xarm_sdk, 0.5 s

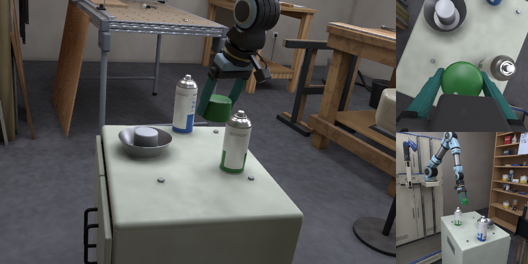R 315 -554 184, 5 -35 -94, -99 -14 -1, 65. Camera 749 223 478, -42 -83 -37, -90 41 12
arm.set_servo_cartesian([315.1, -554.1, 184.3, -179.6, -20.7, -82.3])
arm.set_gripper_position(686)

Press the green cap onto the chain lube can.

arm.set_servo_cartesian([226.3, -586.2, 222.7, -180.2, -20.6, -82.1])
arm.set_gripper_position(581)
